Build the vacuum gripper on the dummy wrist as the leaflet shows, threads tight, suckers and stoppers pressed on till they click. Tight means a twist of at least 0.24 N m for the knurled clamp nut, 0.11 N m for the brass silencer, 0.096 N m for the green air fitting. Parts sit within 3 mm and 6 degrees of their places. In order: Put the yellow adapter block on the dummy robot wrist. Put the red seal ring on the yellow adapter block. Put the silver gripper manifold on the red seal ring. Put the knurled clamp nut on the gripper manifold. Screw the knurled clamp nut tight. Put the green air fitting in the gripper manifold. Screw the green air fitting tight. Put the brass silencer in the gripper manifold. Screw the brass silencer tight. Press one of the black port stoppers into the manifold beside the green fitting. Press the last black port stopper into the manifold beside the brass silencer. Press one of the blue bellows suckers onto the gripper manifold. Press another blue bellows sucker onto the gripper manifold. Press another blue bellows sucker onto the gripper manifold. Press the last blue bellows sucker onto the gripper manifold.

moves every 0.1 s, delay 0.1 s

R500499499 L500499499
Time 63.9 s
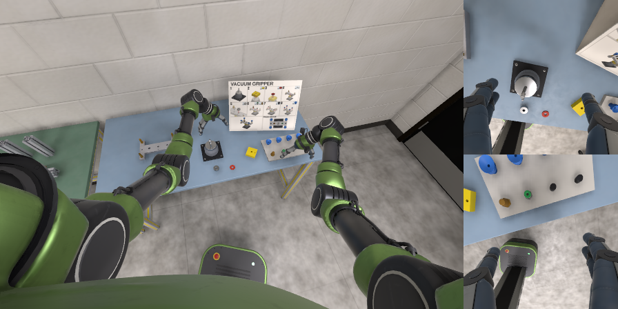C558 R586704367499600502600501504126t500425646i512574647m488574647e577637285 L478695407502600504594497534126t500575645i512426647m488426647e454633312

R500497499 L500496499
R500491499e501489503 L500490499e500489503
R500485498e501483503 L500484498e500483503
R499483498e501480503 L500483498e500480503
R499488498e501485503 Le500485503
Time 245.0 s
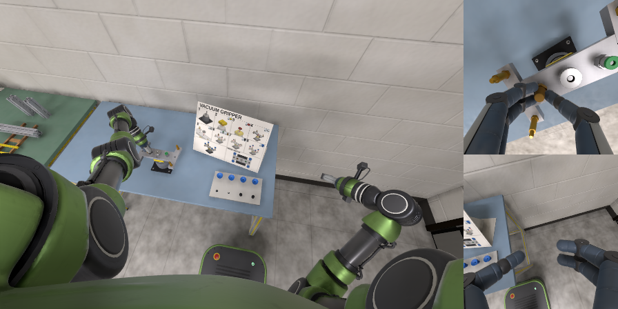C558 R602660315523580556593499462044t500469629i512530631m488530631e551656223 L391709381496600508568508427009t500514644i512488646m488488646e417621317

hold
hold
L501501499500501500500
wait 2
Lt500495499i500504499m500504499
Lt500501500i500501500m500501500
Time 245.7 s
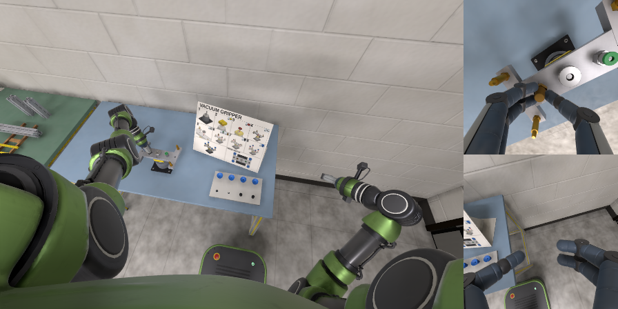C558 R602660315523580556593499462044t500469629i512530631m488530631e551656223 L391709381496600507565508425009t500514645i512488646m488488646e417619318

Lt500502500i500498500m500498500
Lt500503500i500497500m500497500
Lt500504500i500495500m500495500
Lt500506500i500493500m500493500
Lt500507501
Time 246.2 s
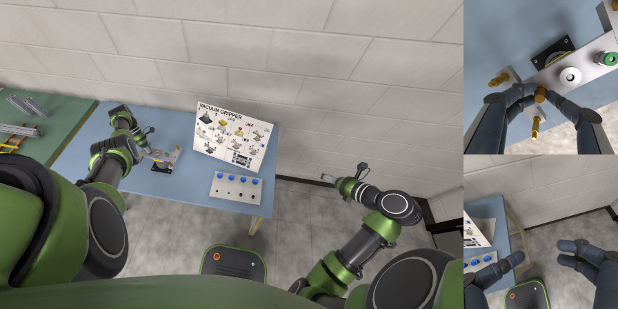C558 R602660315523580556593499462044t500469629i512530631m488530631e551656223 L391709381496600507565508425015t500517644i512484647m488485646e417619318

Lt500507501
Lt500502501
Lt500499500
L502498498500494501500t500498500
L503497498500484502500
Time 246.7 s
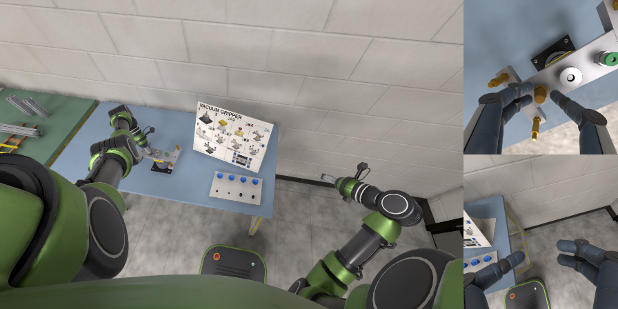C558 R602660315523580556593499462044t500469629i512530631m488530631e551656223 L391710381496600507565508425026t500523645i512480647m488480646e417619318

L504497499500468503500
L503497499500452503500
L503498500501440503500
L502498500501434502500
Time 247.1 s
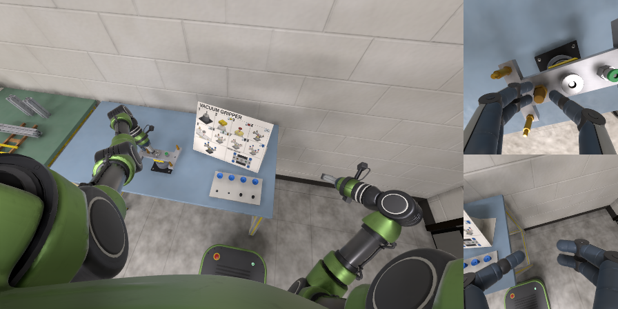C558 R602660315523580556593499462044t500469629i512530631m488530631e551656223 L392709381493600506579510439025t500522645i512480647m488480646e418625314

L502498500501431500500
L501498500500430499500
L501499501500430499500
L501499501501430499500
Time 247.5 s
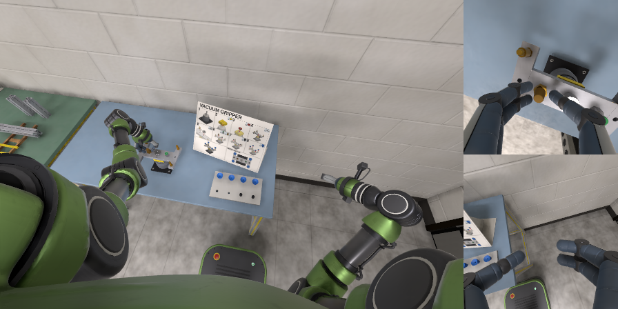C558 R602660315523580556593499462044t500469629i512530631m488530631e551656223 L392709381488599498598512515025t500522645i512480647m488480646e421634305

L500499501501430500500
L500499500501429500500
L499499500501429500500
L499499500501430500500
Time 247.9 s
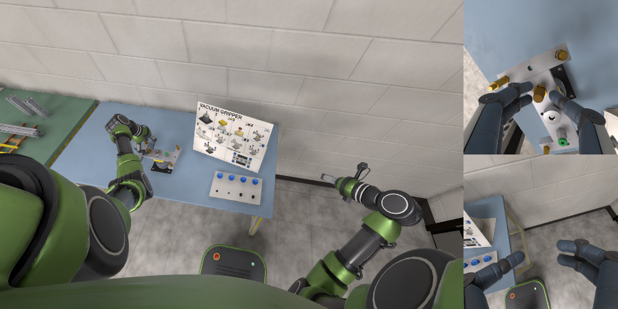C558 R602660315523580556593499462044t500469629i512530631m488530631e551656223 L391709382493599490559513579025t500522645i512480647m488480646e425640298

L499499500502436501500
L500500500502446501500
L500500500502461501500t500496500i500505500m500504500
hold
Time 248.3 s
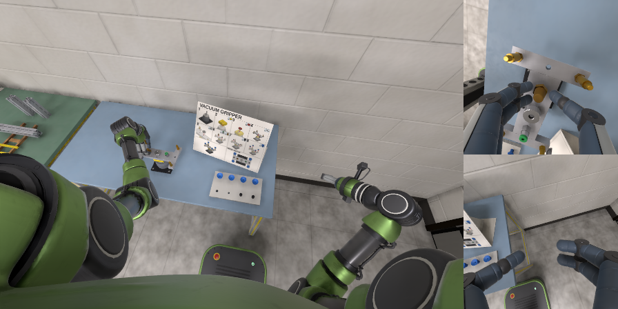C558 R602660315523580556593499462044t500469629i512530631m488530631e551656223 L391709382501599488492512599025t500522645i512480647m488480646e429644293

Lt500495500i500505500m500504500
L500500499500497500500t500495500i500505500m500504500
Lt500496500i500505500m500504500
Lt500495500i500505500m500504500
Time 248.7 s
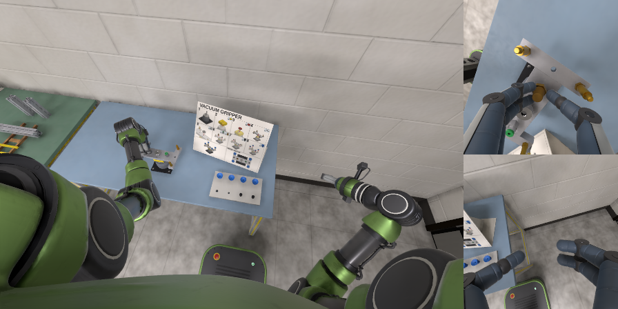C558 R602660315523580556593499462044t500469629i512530631m488530631e551656223 L391709382503599490473511596015t500517645i512484647m488484646e430644293

Lt500501500i500500499m500504500
Lt500498499i500503499m500501500
Lt500494497i500506497m500504498
Li500506498
L501499499500506500500t500494498
L501499499500517500500
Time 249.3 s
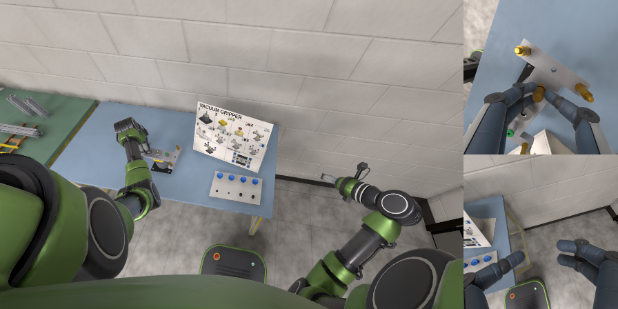C558 R602660315523580556593499462044t500469629i512530631m488530631e551656223 L391709382503599489473511596011t500514645i512486647m488486646e430644293

L502500499500534500500t500496499
L502500498500552500500
L503500498500566500500
L503500498500574500500
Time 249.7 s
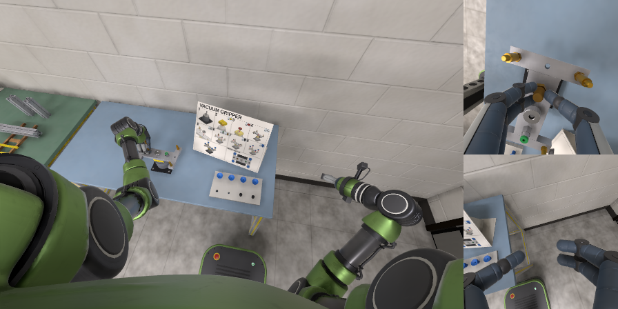C558 R602660315523580556593499462044t500469629i512530631m488530631e551656223 L391709382498599488511512599010t500514645i512486647m488487646e429644293

L503500498500577499500t500495499
L502500497500577499500t500496499
L502500497500578498500
L501500497500578499500
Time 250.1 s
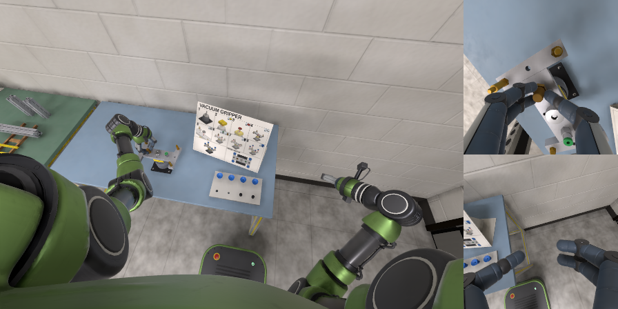C558 R602660315523580556593499462044t500469629i512530631m488530631e551656223 L391709382489599493580513559010t500514645i512486647m488487646e424639299

L501500497500578499500
L500500497499577499500
L500500497499577499500t500494498i500505498m500504499
L499500496498577499500
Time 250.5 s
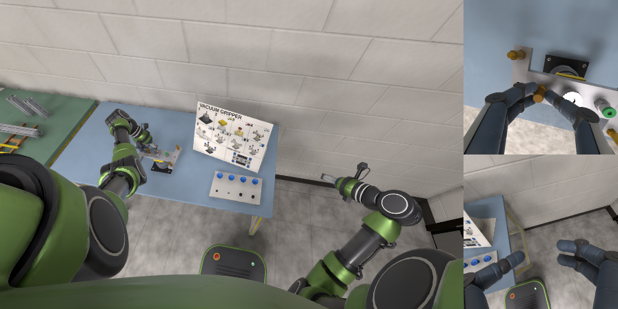C558 R602660315523580556593499462044t500469629i512530631m488530631e551656223 L391709381488599503597513479010t500514645i512487646m488487646e420631308

L499500496499578500500t500492497i500506498m500505498
L498500497499578500500
L498500497499578501500t500491496i500507497m500507497
L498500498499578501500
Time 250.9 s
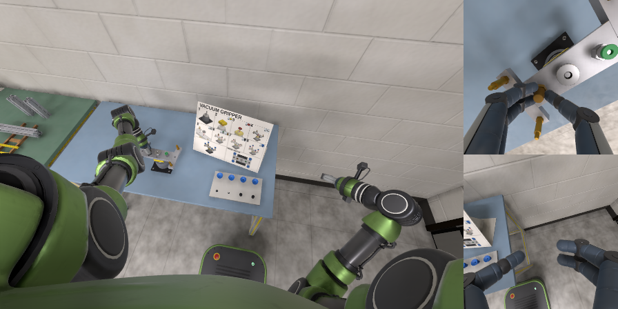C558 R602660315523580556593499462044t500469629i512530631m488530631e551656223 L391709381494599511557513419009t500514645i512487646m488487646e420624315

L498500499499578501500
L498500499499578501500
L498500500499578502500
L498500501500578502500
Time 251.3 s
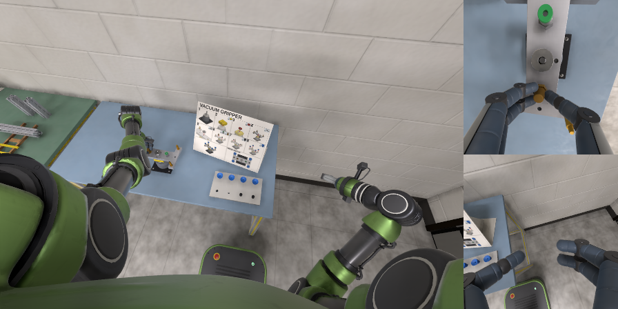C558 R602660315523580556593499462044t500469629i512530631m488530631e551656223 L391709381505599512467513406009t500514644i512488646m488487646e424627314

L498500501500578502500
L499500501500578502500
L499500502501578502500
L500500502501578502500
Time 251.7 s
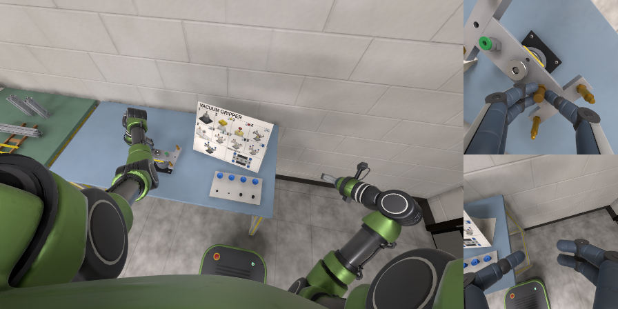C558 R602660315523580556593499462044t500469629i512530631m488530631e551656223 L390709381512599504408513463009t500514644i512487646m488487646e429635307

L501500502501578501500
L501500502501578501500
L502500502502571501500
L502500502502560501500
